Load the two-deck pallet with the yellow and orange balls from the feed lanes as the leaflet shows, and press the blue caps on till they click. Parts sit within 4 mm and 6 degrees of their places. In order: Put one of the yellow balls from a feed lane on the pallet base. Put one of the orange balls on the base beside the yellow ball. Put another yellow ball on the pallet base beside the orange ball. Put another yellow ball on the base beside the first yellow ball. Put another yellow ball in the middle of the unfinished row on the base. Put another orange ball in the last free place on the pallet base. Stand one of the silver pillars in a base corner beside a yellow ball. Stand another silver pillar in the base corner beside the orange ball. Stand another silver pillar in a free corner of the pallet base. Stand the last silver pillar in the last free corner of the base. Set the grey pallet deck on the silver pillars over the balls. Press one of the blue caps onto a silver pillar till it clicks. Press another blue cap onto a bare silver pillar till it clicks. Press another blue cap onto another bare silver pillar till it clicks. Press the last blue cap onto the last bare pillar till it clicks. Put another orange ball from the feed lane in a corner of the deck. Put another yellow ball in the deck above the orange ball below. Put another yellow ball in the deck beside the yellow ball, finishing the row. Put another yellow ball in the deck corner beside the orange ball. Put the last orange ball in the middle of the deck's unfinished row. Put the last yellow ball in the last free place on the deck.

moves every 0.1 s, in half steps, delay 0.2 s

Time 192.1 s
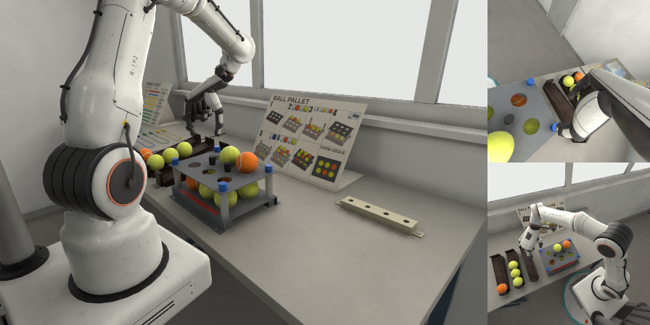C522 R457564488500600497405501530047t521519676i521614678m509562606r486557594l469555584e455470394

R444532578
R445534577504498500500
R446534572
R448536569
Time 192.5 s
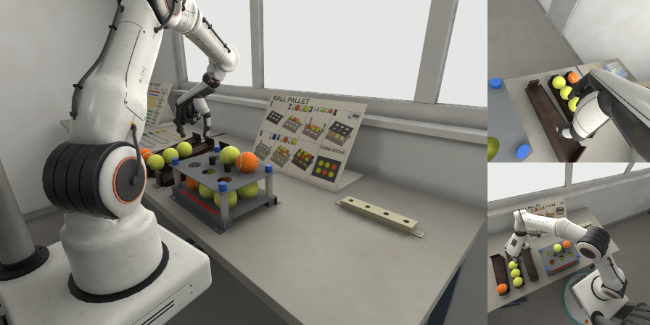C522 R444572506500600497404501528047t521519676i521614678m509562606r486557594l469555584e453480409

R456538560504498500500
R467540550
R476540535
R486538519
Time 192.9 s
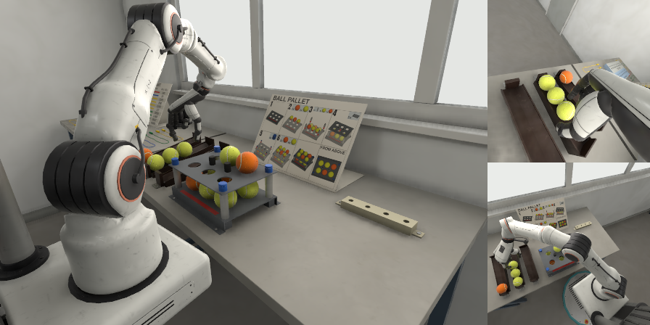C522 R433580521500600497404501526047t521519676i521614678m509562606r486557594l469555584e450492420

R495530508
R502520501
R502510497
hold
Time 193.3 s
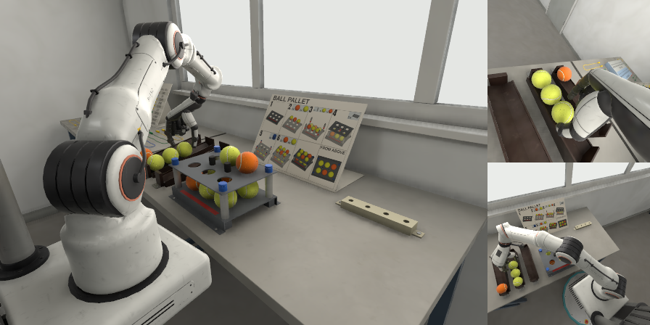C522 R430588525500600498404501527047t521519676i521614678m509562606r486557594l469555584e450496423

hold
R501498498
Rt500505500i500497500
Rt500511500i500492500
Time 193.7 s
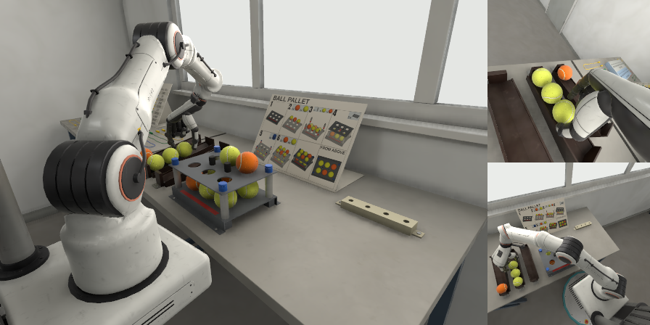C522 R430588525500600499404500527047t521519676i521614678m509562606r486557594l469555584e450496423

Rt500512500i500488500
Rt501502500i501498500m500500499r500500499
Rt501503499i501497499m500500496r500501497l501501498
Rt501508499i501494499m500499495r500500496l501501496
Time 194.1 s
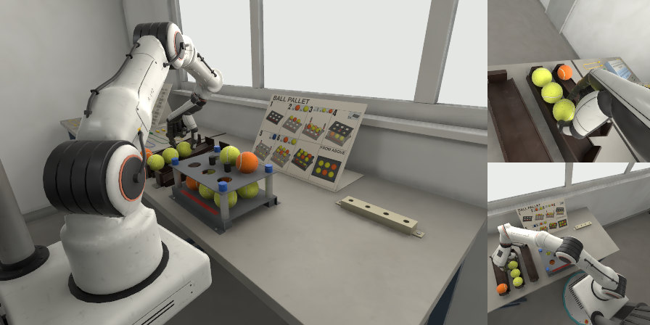C522 R431589525500600499404500527037t521526677i521607678m509562605r486557594l469555584e450496423

R500496496m500500495r500500496
R501482494t500510499i500491499m500500495r500500496l501501496
R504468490t501510499i501490499m500500496r500500496l501501497
R517458473t500510499i501489499m500500496r500501496l501501497
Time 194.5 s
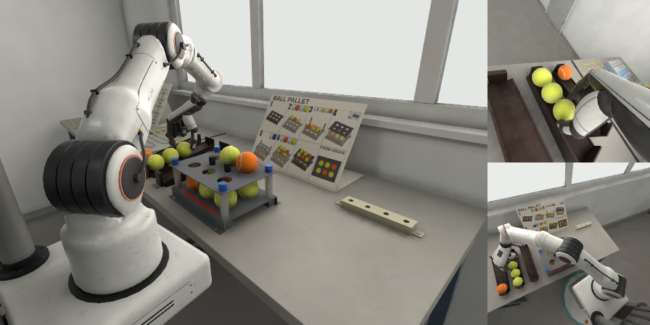C522 R431587525500600499404500527035t521528676i521607678m509562599r486557589l470556580e450495423

R533454450m500500496r500501496l500501497
R545450431m500500496r499501496l500501497
R551452421m500500496r499501496l500501497
R554456416
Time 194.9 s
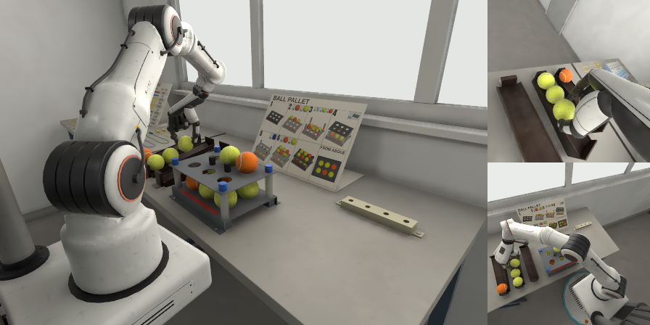C522 R437578515500600500404500527033t521529676i522605678m509562593r486558583l470558575e452484414

R558458414m500502498r500502498l500501498
R558460414t501511498i500490498m500502498r500502498
R559462412
R560466410
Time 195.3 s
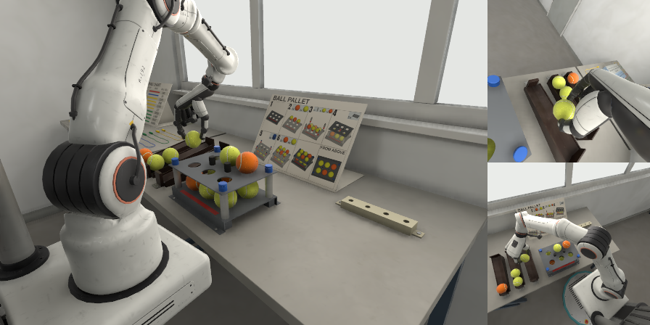C522 R448570500500600501404500527033t521530676i522604678m509563590r486559581l469559573e454475403

R558470411
R556478414
R551488421
R546504434
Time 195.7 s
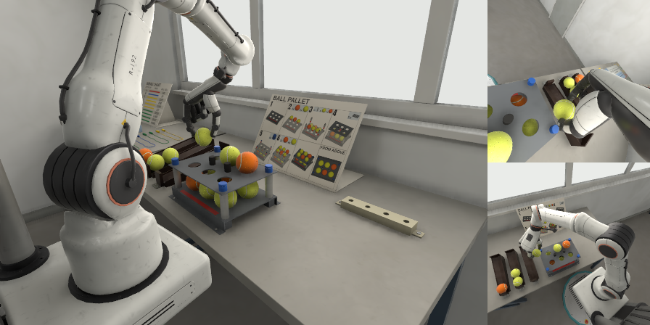C522 R461563481500600501404499527032t521531676i521603678m509564589r486560580l469560572e455466388

R538518446
R522530464
R510536480
R505530492
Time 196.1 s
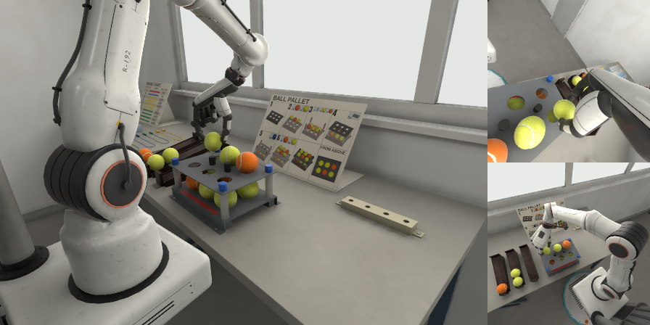C522 R470566468499600500404499527031t521531676i521603678m509564589r486560580l469560572e457463381

R502520497t500507499i501493499r500501499
Rt500502500i500498500r500501500
R499502497t500499500i500501500r500499500
R499498497t500499500i500501500r500499500
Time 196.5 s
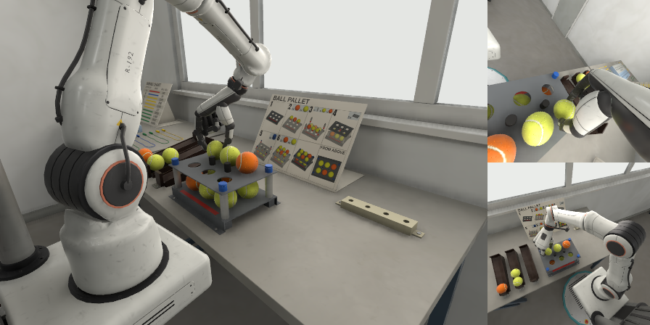C522 R471572467500600499404500527031t521531676i521603678m509564589r486561579l469560572e458464382

Rt500498500i500502500
Rt500498500i500502500
Rt500496500i500503500m500499502r500500501l500499501
hold
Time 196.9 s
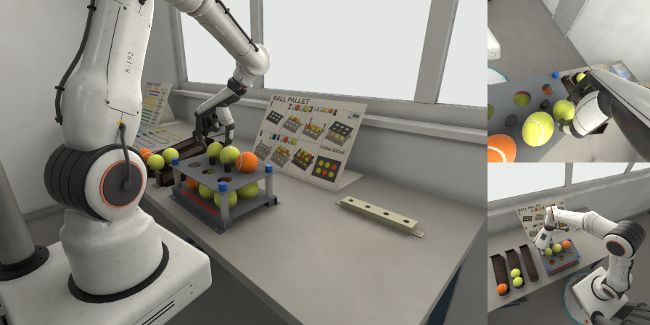C522 R471572467500600499404500527035t521529676i521606678m509564589r486560580l469560572e458464382

Rm500500501
Rt500499500m500499506r499500504l500499502
hold
Rr500499503l501500502
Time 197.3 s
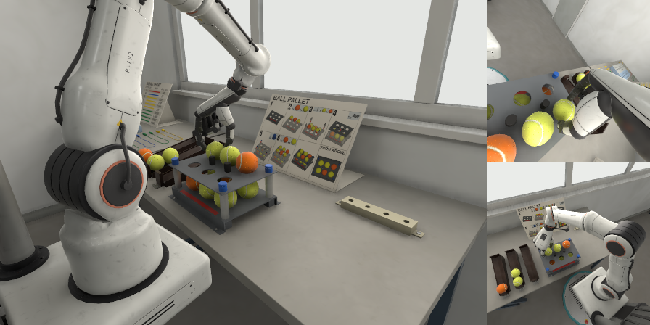C522 R471572467500600499404500527038t521526676i521608678m509563592r486559582l468558574e458464382

Rr500499502l501500502
Rl501500502
Rt501499500i501500500
R499496497l501499501
R499484497
R497466501t500498500i500502500m500500502r500499502l501499502
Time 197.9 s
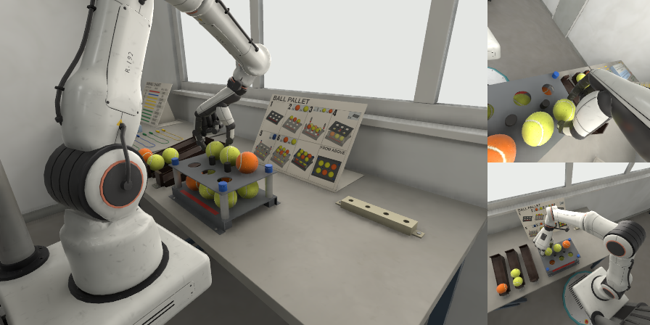C522 R471572467500600499404500527039t521525676i521608678m509562596r486558586l469558577e458464382

R485450512t500495500i500505500m500500505r500500503l501499503
R470444526i500505500m500500506r500498504l500499505
R448462545m500500505r500500503l501499503
R428488563502502501500m500500504r500500503l500500503
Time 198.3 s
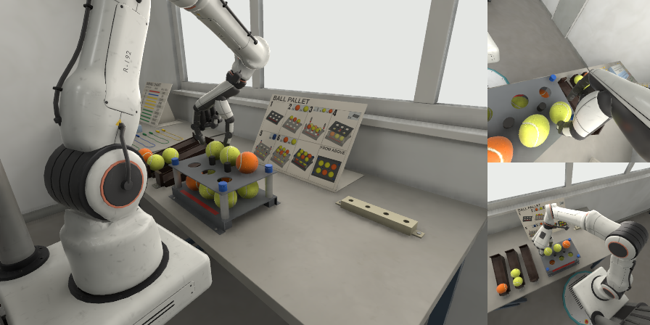C522 R469564469500600499404500527044t521521676i521611678m509562600r486558589l470556580e455463381

R422512569r500500503
R422522569502502501500l500500502
R423532567
R426536567
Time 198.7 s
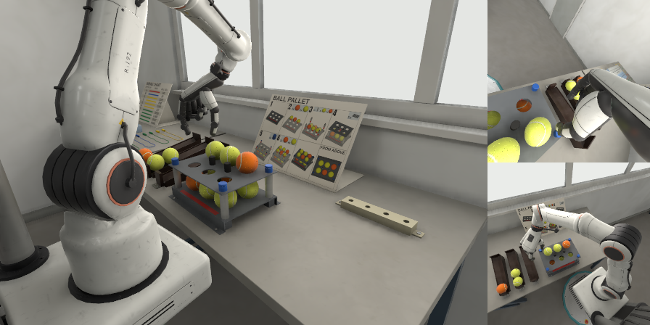C522 R453562483500600498404501528046t521520676i521613678m509562605r486557593l469556584e452466389

R426540567503502502500
R427542565
R430546563504502500500
R433548559
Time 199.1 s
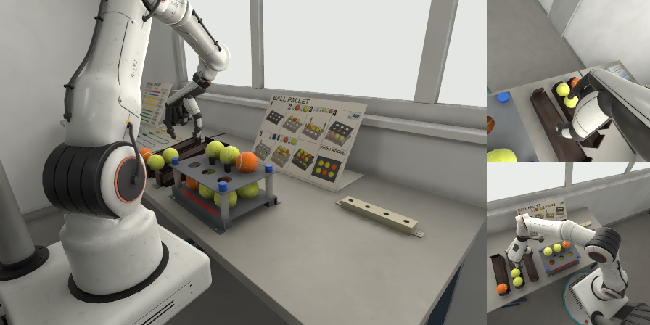C522 R436571498500600497404501528047t522520676i521613678m509562605r486557593l469555585e449473401

R442548551
R453546541506502501500
R468546529
R481542516
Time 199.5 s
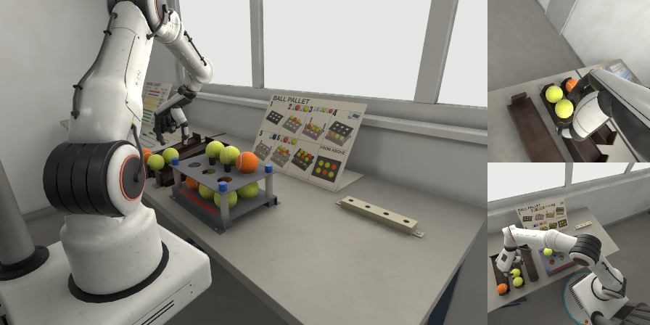C522 R423580509501600497404501529047t522520676i521613678m509562605r486557593l469555585e446480410

R492534505
R498524499
hold
R501502498
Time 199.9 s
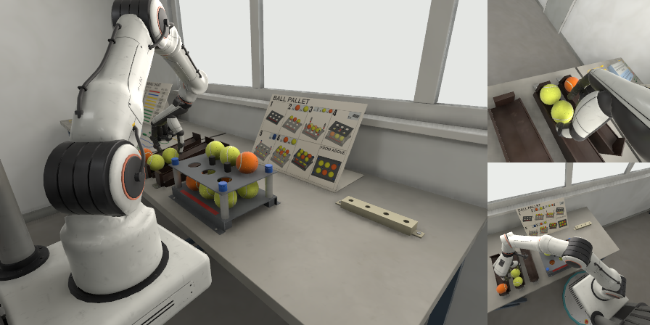C522 R418590514500600499405500530047t522520676i521613678m509562605r486557593l469555585e444485415

hold
hold
Rt500503500i500497500
Rt500509500i500492500
Rt500512500i500488500
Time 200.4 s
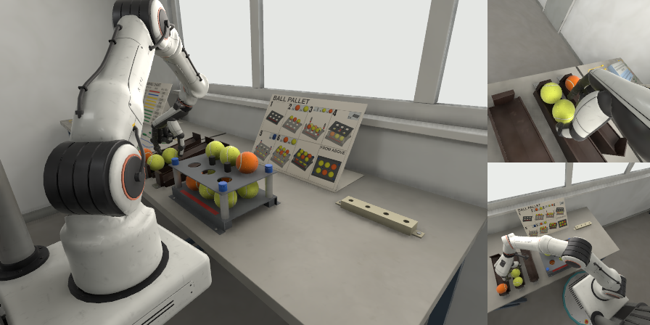C522 R418591514500600500405500530046t522520676i521613678m509562605r486557593l469555585e444485415

Rt500502500i500499500
Rt500503500i500498500m500500497r500501498l501500498
Rt500507499i501494499m500499495r500500496l501501496
R499496497i501493499r500500496
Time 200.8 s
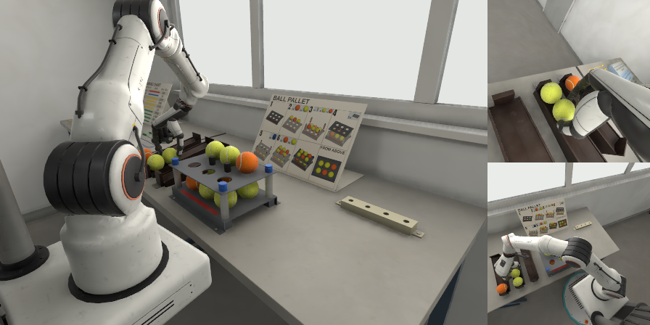C522 R418591514500600500405500530038t522525676i521607678m509562605r486557593l469555585e444485415

R500484496t500511499i501490499m500500495r500500496l501501496
R503466495m500500495r500500496l501501497
R510448485t501510499i501490499m500500496r500501496l501501497
R518438471t501510499m500500496r500501496l500501497
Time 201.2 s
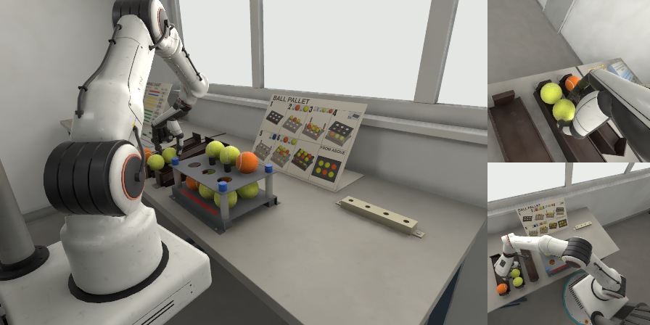C522 R418589514500600500405500530034t521528676i522606678m509561598r486557588l470557579e444483414

R532436449m500500496r500501496l500501497
R545442431m500500496r500501496l500501497
R552450420m500501497l500501497
R554460416t501510498i501489498m500502498r499502498
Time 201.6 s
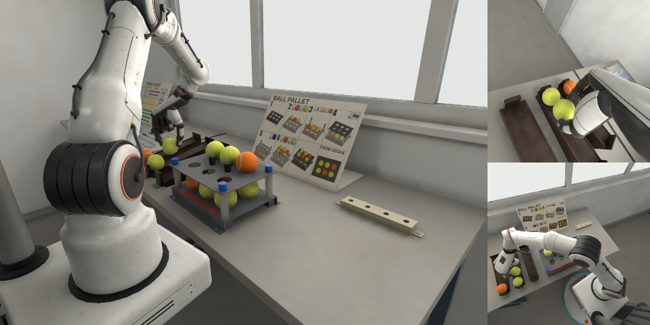C522 R424577506500600501405500530032t521529677i522604678m509561593r486558583l470558575e446474403

R554468416
R557472413m500502498r499502498
R559476412
R560478410
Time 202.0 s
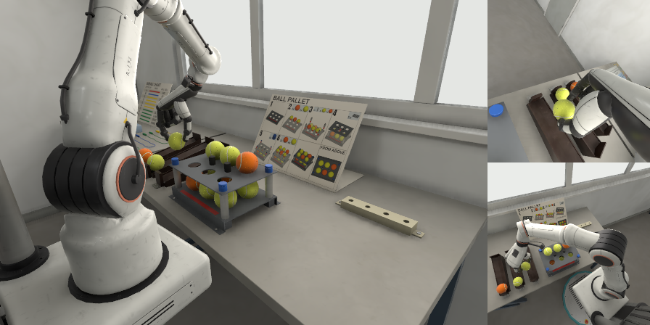C522 R436568489499600502405499530032t522530676i522603678m509563590r486560580l469559573e448465387

R558482411
R559484409
R559484409
R560486410
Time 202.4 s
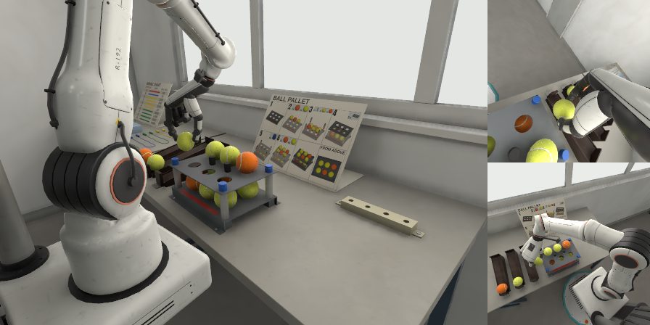C522 R449564470499600502405499530031t522531676i522602678m509564589r486561580l469559573e448460373

R559490412
R559492412
R560494410
R557498413
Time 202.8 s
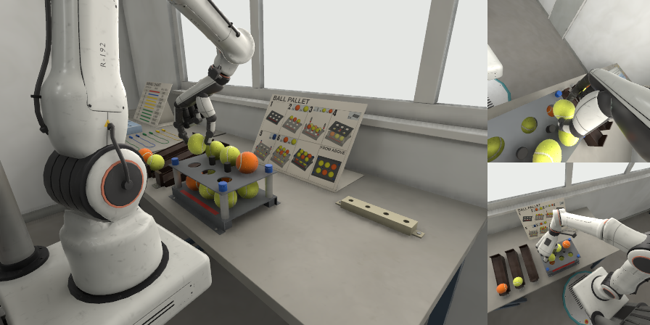C522 R462561451499600502405499530031t522531676i522602678m509564589r486561580l469559573e446457362

R554504416
R550510423
R544518438
R532526452
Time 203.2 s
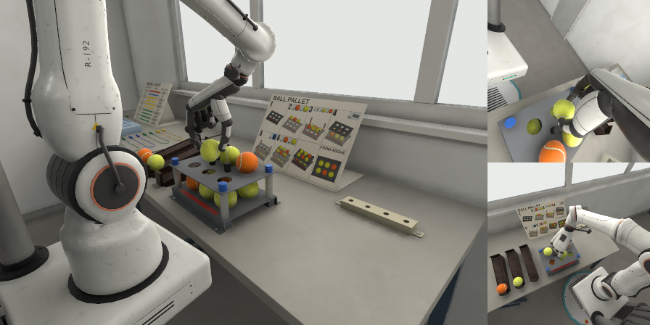C522 R474561433499600502405498530031t522531676i522602677m509564589r486561580l469559573e444456356

R521534466
R511536483496500500500
R504530493
R502520497t500507499i500494499
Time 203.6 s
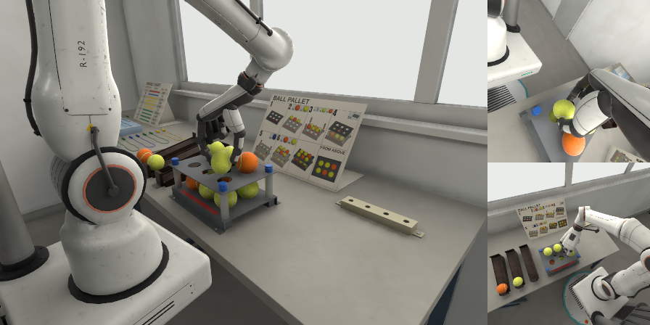C522 R480567424499600501405499530030t522531676i522602677m509564589r486561580l469559573e447457357

R501510498t500502500i500498500
Rt500499500i500501500
Rt500499500i500501500
Rt500498500i500502500
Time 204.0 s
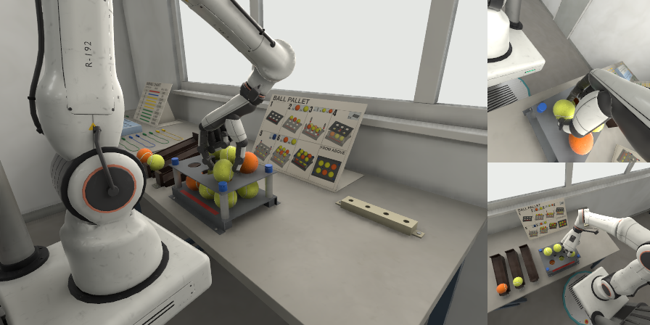C522 R481571423499600500405499530031t522531676i521602678m509564589r486561580l469559573e448457358

Rt500498500i500502500
Rt500496500i500503500m500499502r500499501l500499501
Rm500498506r500500504l500499502
Rr500499502
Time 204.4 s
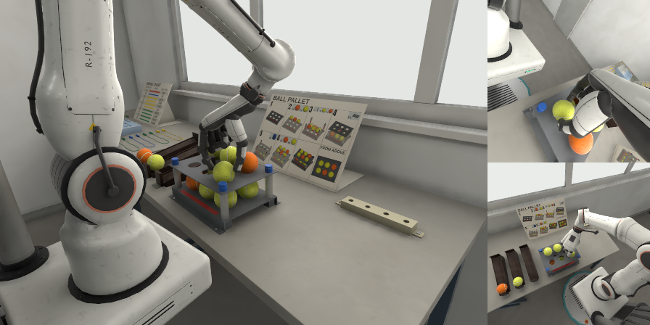C522 R481571423499600500405499530035t522528676i521605678m509564589r486561580l469559573e448457358

Rr500499503l501500502
Rl501500502
hold
Rl501499501
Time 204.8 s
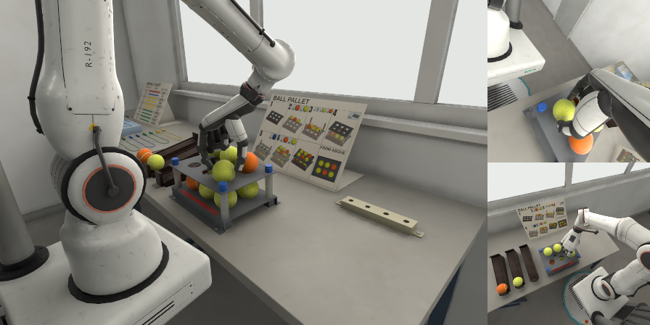C522 R481571423499600500405499530038t522526676i521607678m509562594r486559583l469558575e448457358

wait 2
R498484499
R496468502t500498500i501502500m500500501r500500501l500500501
R486454515t500494500i500506500m500500506r500498504l500499502
R471448531500502500500m500499508r500497505
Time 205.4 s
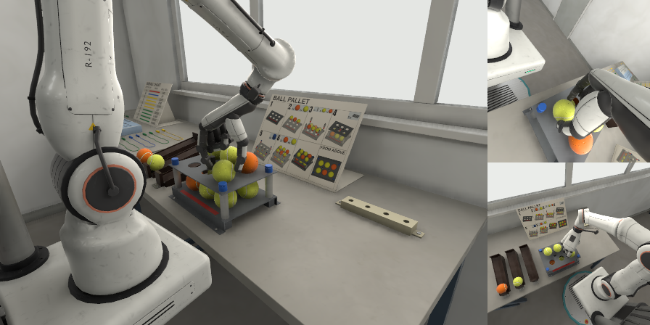C522 R481569423499600500405499530038t522525676i521607678m509562594r486559584l469557577e447457357

R451454552m500500507r500498504l501500502
R437468567499504502500m500500504r500500503l501500502
R431480577m500500503r500500503l501500502
R429488581502504501500r500500503l500500502
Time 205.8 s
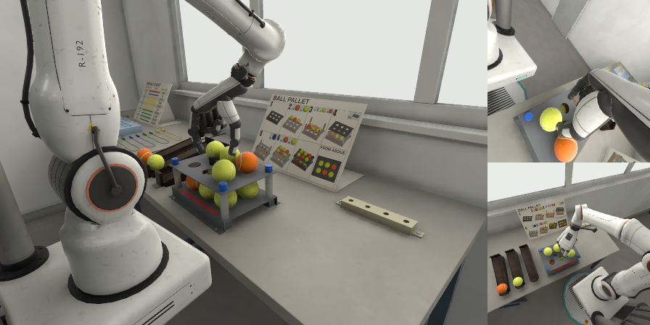C522 R473559432500600499405500531046t522520676i521613678m509562603r486556590l469556579e443456355

R430496579r500501502l500500502
R427500579503504502500r500501502l500500502
R427504579503506502500r500501501l501500502
R427508579506506501500
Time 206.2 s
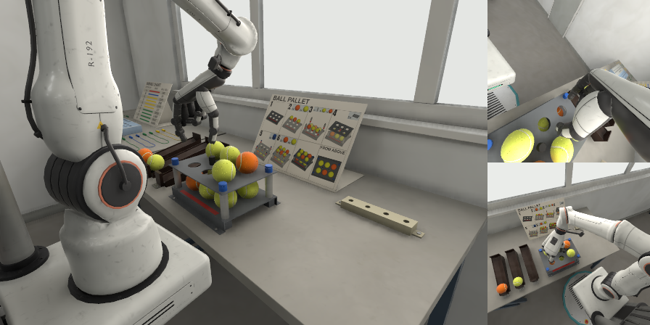C522 R457557449500600497406501533046t522520676i521613678m509562605r486557593l469556582e444457361

R428510578506504501500l501499502
R429510576506504501500
R430510579505504503500
R430512579505504503500
